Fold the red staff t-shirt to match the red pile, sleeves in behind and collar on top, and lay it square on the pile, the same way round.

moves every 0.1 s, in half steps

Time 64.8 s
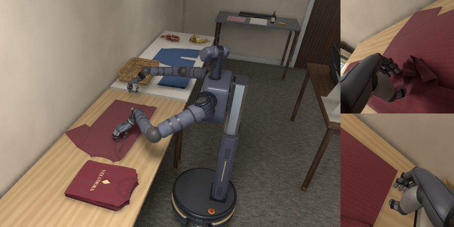C534 R436786734500600500403501526029t515524624i521569625m504569625r487570622l472571609e538744750 L428808615487599496593514533040t515481625i521426626m504426626r487425622l472423609e489750552

L500516500
L499516498
L499512498
hold
hold
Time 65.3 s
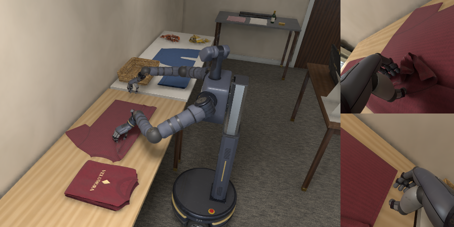C534 R436786734500600500403501526029t515524624i521569625m504569625r487570622l472571609e538744750 L428812615487599495593514533040t515481625i521426626m504426626r487425622l472423609e490752552

L500500500t500498500i500503500m500503500r500502500l500501500
L498500499t500494500i500506500m500506500r500506500l500504500
L495500497i500506500
L494498500t500494500i500506500m500506500r500506500l500504500
L496498499t500495500i500506500m500506500r500506500l500505500
L496500499t500495500i500506500m500506500r500506500l500505500
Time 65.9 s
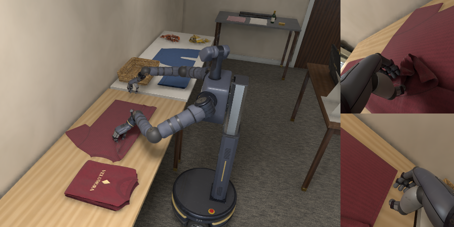C534 R436786734500600500403501526029t515524624i521569625m504569625r487570622l472571609e538744750 L426811615487599496593514533025t515473625i521434626m504434626r487433622l472429609e490751552

L495500497t500495500i500507500m500506500r500506500l500505500
L495500497t500495500i500507500m500506500r500506500l500505500
L495500497t500495500i500507500m500506500r500506500l500506500
L495500497t500495499i500507499m500506499r500506500l500506500
Lt500495499i500507499m500506499r500506500l500506500
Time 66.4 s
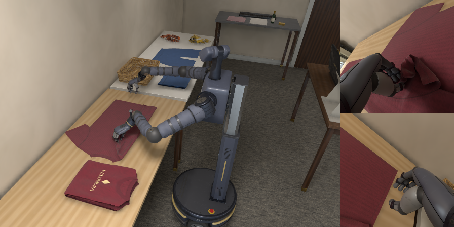C534 R436786734500600500403501526029t515524624i521569625m504569625r487570622l472571609e538744750 L425812614487599495593514533007t515466625i521444626m504443626r487443622l472437609e490751552

Lt500495500i500506500m500506500r500506500l500506500
Li500505500m500505500r500506500l500506500
Lt500496500i500505499m500505500r500506499l501506500
Lt500494500m500505500r500505499l501506500
Lt500493500l500506500
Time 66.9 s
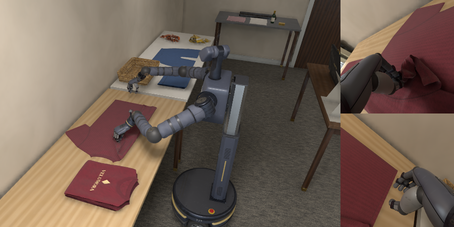C534 R436786734500600500403501526029t515524624i521569625m504569625r487570622l472571609e538744750 L425812614487599495593514533000t515463625i521450626m504451626r487452621l472447610e490751552

Lt500494499i500503499m500501499
Lt502482493i499510496m501505497
Lt503469486i498518492m501509495
Lt505461479i497522489m501512493
Lm501511494
